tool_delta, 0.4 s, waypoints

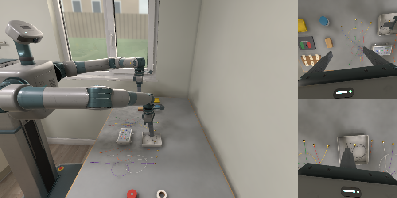R 36 643 822, 14 99 -3, -20 0 -98, 0. L -63 478 1079, 0 100 0, 5 0 -100, 128. Camera 676, 1 42 91, 100 -2 0

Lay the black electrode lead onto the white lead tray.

R498499509501500495501 L499500499500500500500
